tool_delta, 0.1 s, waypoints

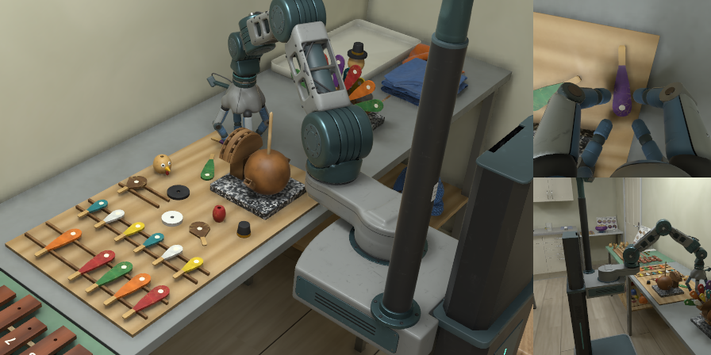R -3 1070 1766, 0 100 0, 97 0 26, 51, tips 0 -35 157, 35 0 157, 0 35 157, -35 0 157. Base. Camera 1114, 3 56 83, 100 -6 0

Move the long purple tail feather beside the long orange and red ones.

R500500514500500499489t500506500i493500500m500495500r506500500
